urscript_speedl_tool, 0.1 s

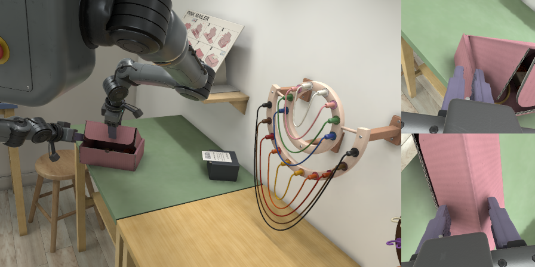R -251 571 1175, -7 92 39, 7 -39 92, 53. L -392 634 1200, 40 46 79, 92 -18 -36, 14. Base. Camera 722, 6 42 91, 99 -13 0

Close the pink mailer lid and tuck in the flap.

speedl(in_tool([-0.003, -0.035, 0.052, -0.39, 0.06, -0.02]), a=5) # right
rq_move(113) # right
speedl(in_tool([0.000, 0.000, 0.000, 0.00, 0.00, 0.00]), a=5) # left
rq_move(217) # left
set_base([0.000, 0.000, 0.00])
